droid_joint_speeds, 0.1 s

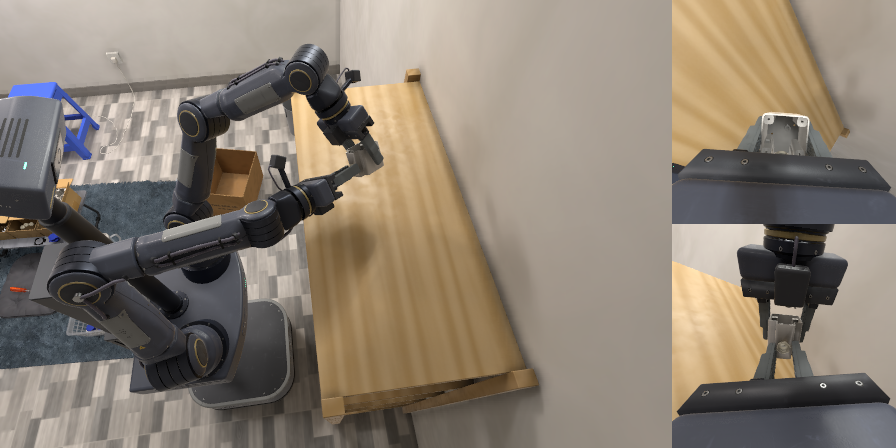R joints 79 -38 89 91 82 29 68, 509 75 1435, 81 57 -16, 49 -50 72, 22. L joints -16 25 20 42 -23 87 67, 555 112 1429, 51 -31 -80, 54 -61 58, 51. Torso joints 584. Camera 421 -388 2034, 6 49 -87, 99 -13 0

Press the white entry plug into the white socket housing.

[0.00, 0.00, 0.00, 0.00, 0.00, 0.00, 0.00, 0.72, 0.00, 0.00, 0.00, 0.00, 0.00, 0.00, 0.00, 0.62, 0.000]
